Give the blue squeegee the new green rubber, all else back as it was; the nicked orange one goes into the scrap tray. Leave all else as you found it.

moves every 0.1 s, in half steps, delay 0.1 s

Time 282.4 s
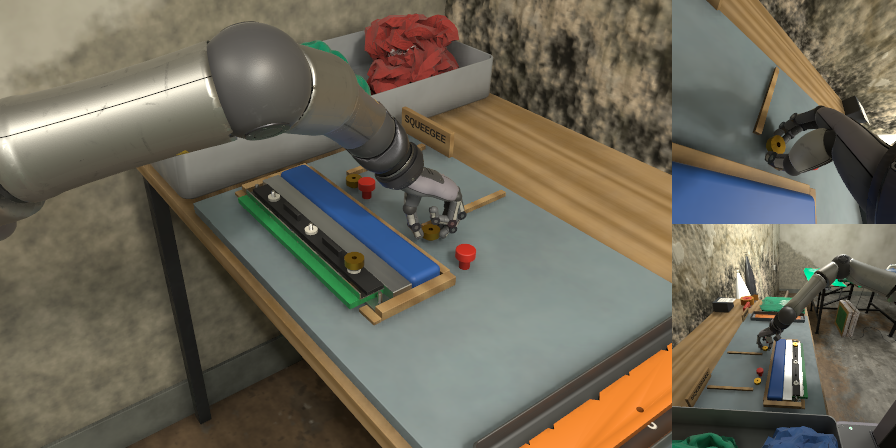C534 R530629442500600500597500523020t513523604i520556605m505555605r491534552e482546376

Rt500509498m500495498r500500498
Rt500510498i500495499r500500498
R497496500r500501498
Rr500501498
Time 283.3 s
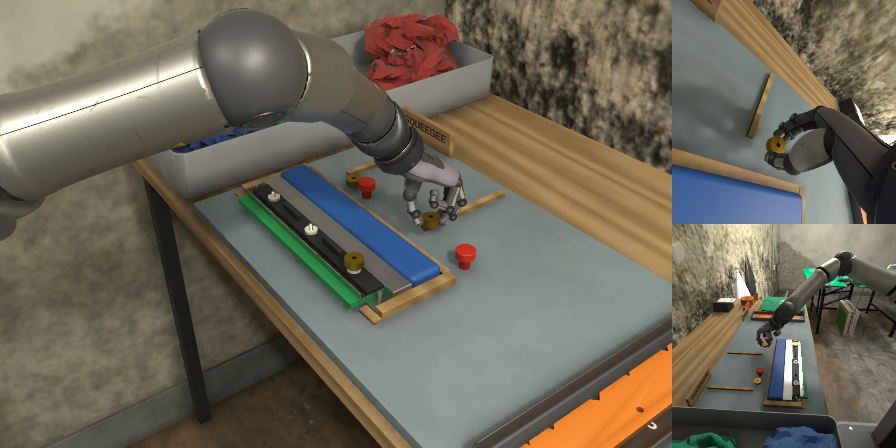C534 R529624442500600500597500523020t513523604i520555605m505554605r491535548e481543375

R425472500499464501500e492478451
R404484499500452500500
R390492500500446500500
R383496501500442500500
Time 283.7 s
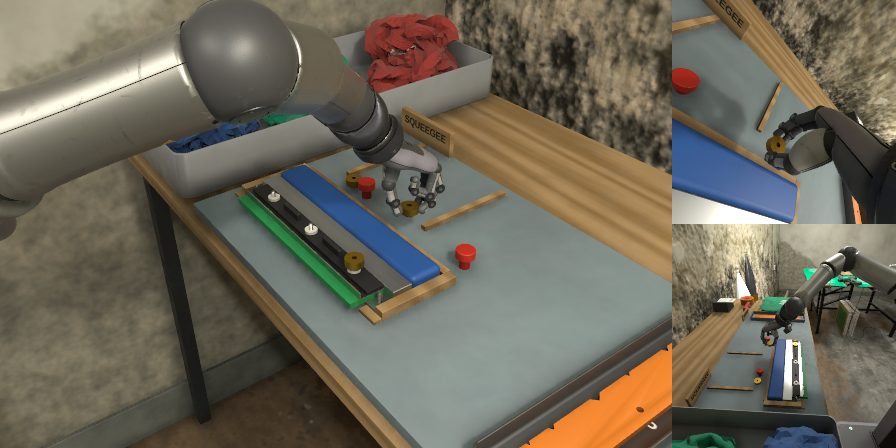C534 R520619442500600499592500539020t513523604i520555605m505554605r491536547e480539369

R383498501500442500500t499510497r500501499
R385498501500444500500t499512497i499494498m500494498
R398500499501448501500
R414500501500456503500
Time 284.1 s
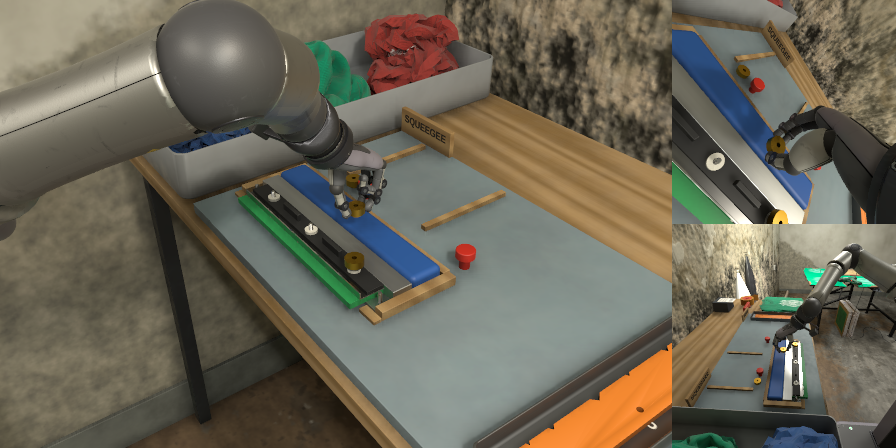C534 R501619442501600500575500567019t512523604i520555605m505554605r491536547e479537362

R434504500499466501500
R455508501499478501500t501513497
R475508501500488500500
R487506502
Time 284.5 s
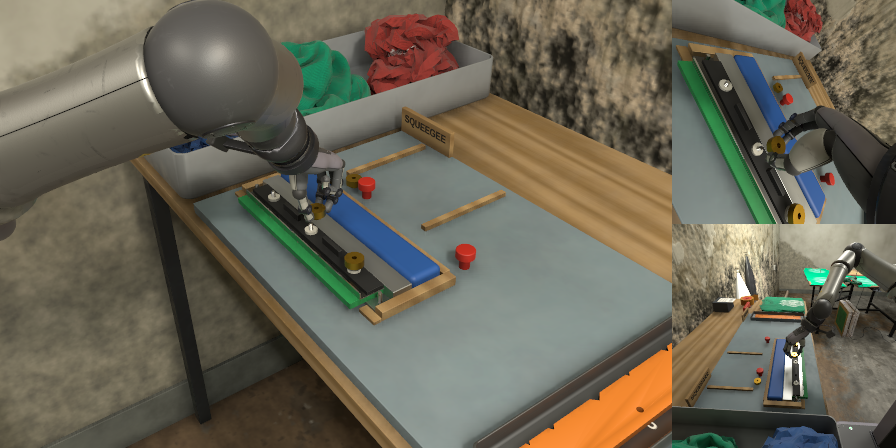C534 R490619442500600500559500581019t511523604i520555605m505554605r491537546e478536359

hold
hold
hold
hold
hold
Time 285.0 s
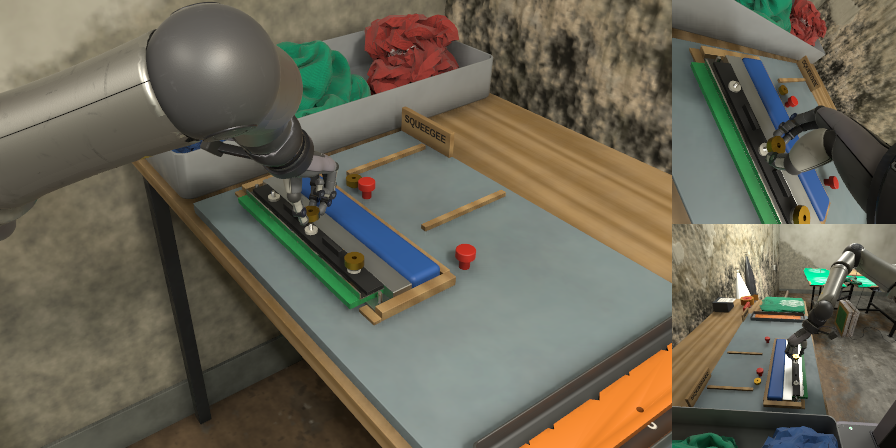C534 R488620442500600500557500582019t511523604i520555605m505555605r491537546e478537359

hold
R497502500
R496506502
R496510502
R496510502
R499510501t502512497
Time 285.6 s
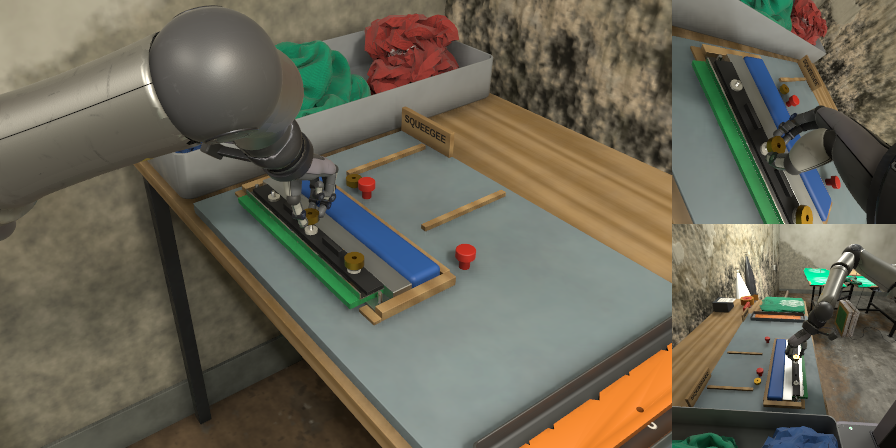C534 R488622442500600500557500582019t511523604i520555605m505555605r491537546e478538359

R499508501
hold
hold
hold
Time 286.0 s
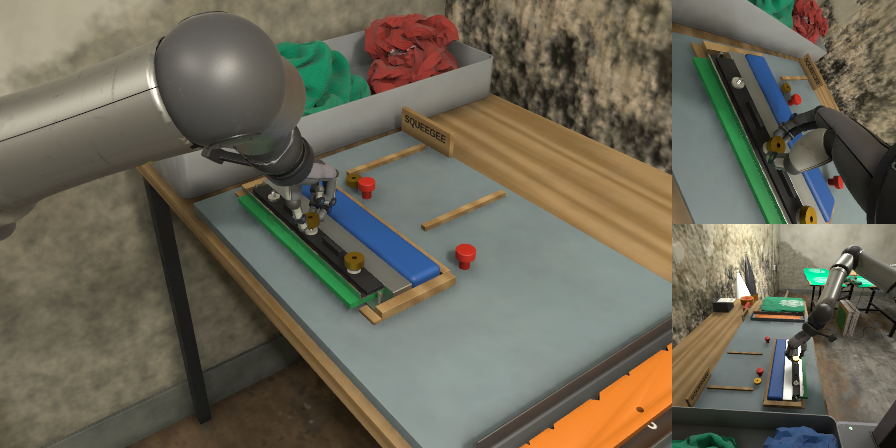C534 R488623442500600500557500582019t512523604i520555605m505554605r491537546e479539359

hold
R497504500
R497508500500502500500
R499508501500516500500
R497506500500536500500
R497506500500560500500
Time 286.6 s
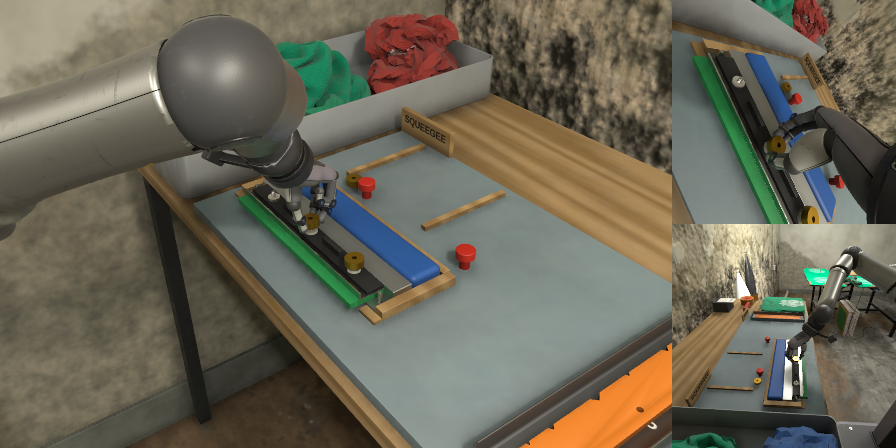C534 R488624442500600500558500581019t512523604i520555605m505554605r491537546e479539360

R499506501499580501500
R499504501499596501500
R497504500499602499500
R497504500499604499500e503510586
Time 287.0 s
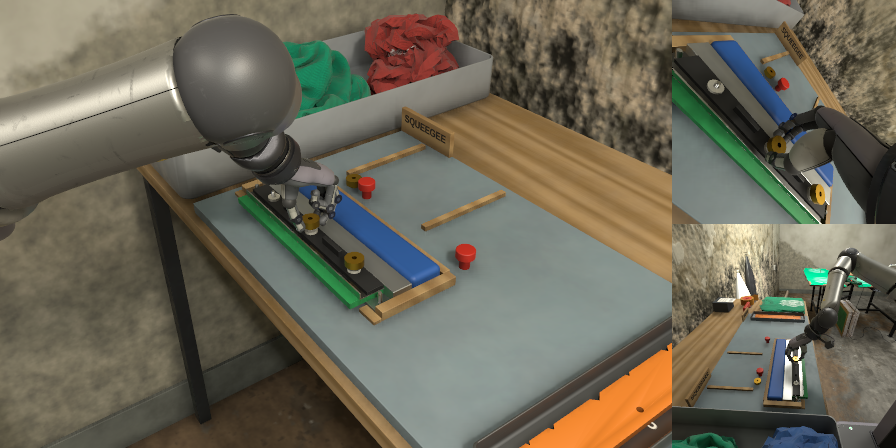C534 R488624442499600500585501553019t512523604i520555605m505554605r491537546e481541366

R497504500499598499500t501510497i499496499m500495498
R497502500499570499500t500503500i500499500m500498500
R500500500499540499500t500499500i500501500m500501500
R503500500t500498500i500502500m500502500
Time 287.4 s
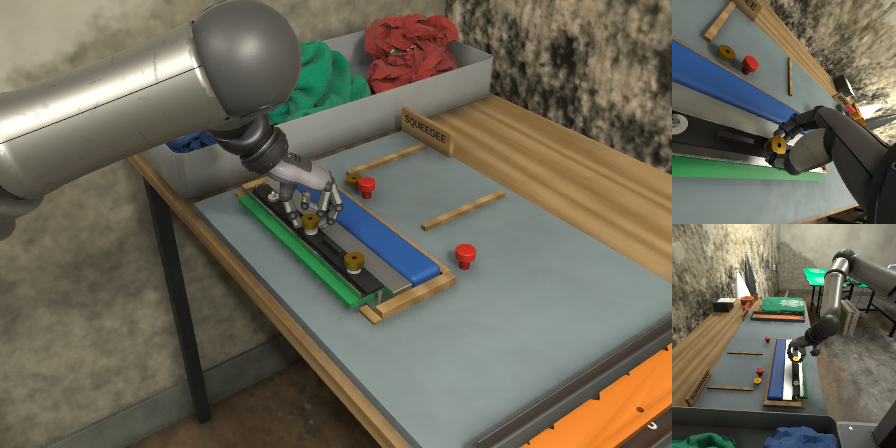C534 R488624442500600500600500503020t511522604i520555605m505555605r491537546e481542378

R506500500t501497500i500504500m500503500
R508498500t501496500i500505500m500504500
R510498501t502492499i500508500m500509500r500499504
R511498500t502493499
